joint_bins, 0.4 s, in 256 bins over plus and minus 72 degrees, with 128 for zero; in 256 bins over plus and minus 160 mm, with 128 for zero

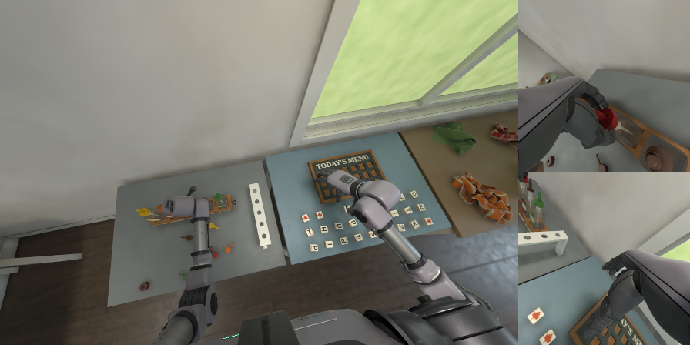R joints -27 41 131 35 -58 1, 350 -330 1091, 0 0 -100, 91 42 0, 96, tips 15 -12 123, 26 105 124, 5 106 125, -16 106 122, -40 102 103. L joints 1 -5 82 -39 -68 71, 448 321 954, 0 -1 -100, -48 -88 1, 42, tips 15 -18 124, 23 -75 126, 5 -75 125, -11 -40 66, -27 -37 59. Torso joints 702. Base. Camera 215 -11 1789, 35 -7 -93, -20 -98 0

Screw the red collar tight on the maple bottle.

128 128 128 128 128 128 255 128 128 128 128 128 128 128 128 128 128 128 128 128 128 128 156 128 92 137 81 207 113 128 128 128 128 128 128 128 128 128 128 128 128 128 128 128 128 128 128 128
